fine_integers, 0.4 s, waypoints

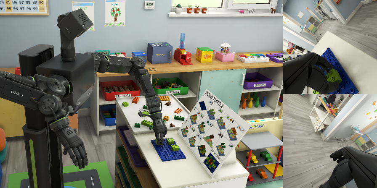R 278 -442 272, -1 0 -100, 92 -39 -1, 81, tips 13 -10 103, 18 89 104, 3 90 105, -11 90 102, -24 88 86. L 479 143 32, 12 6 -99, -49 87 -1, 26, tips 13 -20 105, 20 -58 105, 5 -59 105, -8 -36 47, -18 -35 43. Base. Camera 675 -1260 910, -19 90 -40, 97 23 5
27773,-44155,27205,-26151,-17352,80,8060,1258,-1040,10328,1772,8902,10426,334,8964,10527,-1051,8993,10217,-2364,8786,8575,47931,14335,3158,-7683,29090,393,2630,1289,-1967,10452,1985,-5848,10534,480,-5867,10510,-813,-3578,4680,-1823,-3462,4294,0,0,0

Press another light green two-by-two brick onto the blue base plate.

27785,-44147,27205,-26152,-17352,77,8060,1252,-1034,10329,1776,8897,10428,330,8961,10529,-1056,8989,10218,-2368,8783,8577,47901,14316,2752,-7680,29089,390,1159,1487,-4169,9753,1874,-4700,10237,479,-4817,10111,-820,-3589,4648,-1795,-3465,4302,-15,1,1
